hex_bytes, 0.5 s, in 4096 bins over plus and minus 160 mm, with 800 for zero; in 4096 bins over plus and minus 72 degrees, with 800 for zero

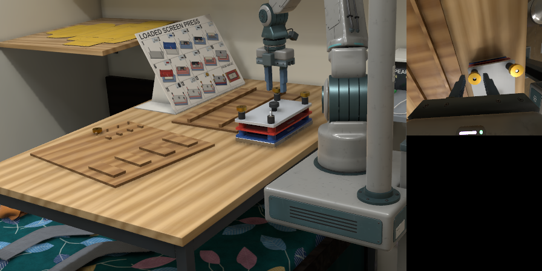R 189 512 1886, 1 100 0, 74 0 -67, 41. Base. Camera 1461, -2 33 94, 100 7 0

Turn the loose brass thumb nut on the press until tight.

7FA7FB8077FE7FC1C8A05800800800
